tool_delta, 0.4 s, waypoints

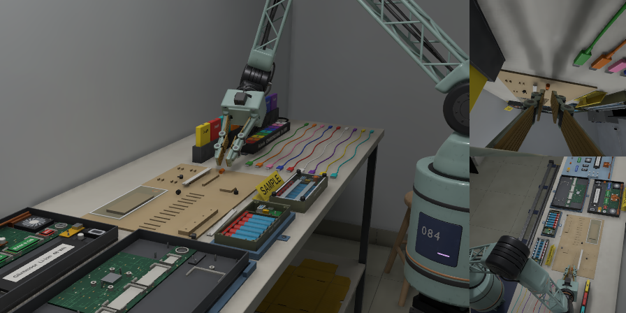R -18 429 1483, -26 53 -80, 95 0 -31, 19. Base. Camera 1299, 1 28 96, 100 -2 0

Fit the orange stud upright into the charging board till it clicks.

R515497510 B500500500
